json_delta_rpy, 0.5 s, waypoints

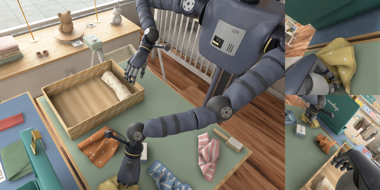R 400 -235 948, 19 7 -98, 94 27 20, 67, tips 15 6 124, 21 88 125, 4 88 126, -13 88 122, -27 90 109. L 718 83 815, 0 0 -100, -82 -58 0, 0, tips 14 -38 125, 16 -52 126, 6 -45 63, -10 -43 56, -22 -42 51. Base. Camera 872 329 1604, -46 -51 -72, -76 65 3

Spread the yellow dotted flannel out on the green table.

{"right": {"position": {"x": 1.3, "y": 0.3, "z": -0.5}, "rotation": {"roll": 0.0, "pitch": 0.1, "yaw": 0.0}, "thumb": {"thumb_x": 0.1, "thumb_y": 0.1, "thumb_z": 0.0}, "index": {"index_x": 0.1, "index_y": 0.6, "index_z": 0.5}, "middle": {"middle_x": 0.0, "middle_y": 0.5, "middle_z": -0.2}, "ring": {"ring_x": 0.0, "ring_y": 0.2, "ring_z": 0.0}, "little": {"little_x": 0.1, "little_y": 0.2, "little_z": 0.3}}, "left": {"position": {"x": -2.8, "y": 0.5, "z": 7.1}, "rotation": {"roll": 0.1, "pitch": 0.4, "yaw": 0.1}, "thumb": {"thumb_x": 3.0, "thumb_y": -19.0, "thumb_z": -7.0}, "index": {"index_x": 4.0, "index_y": 20.0, "index_z": -8.0}, "middle": {"middle_x": 0.0, "middle_y": 0.3, "middle_z": 0.1}, "ring": {"ring_x": 0.0, "ring_y": -0.5, "ring_z": -0.3}, "little": {"little_x": 0.5, "little_y": 0.5, "little_z": 0.5}}, "base": {"forward": -0.1, "left": 0.0, "turn_left": 0.0}}
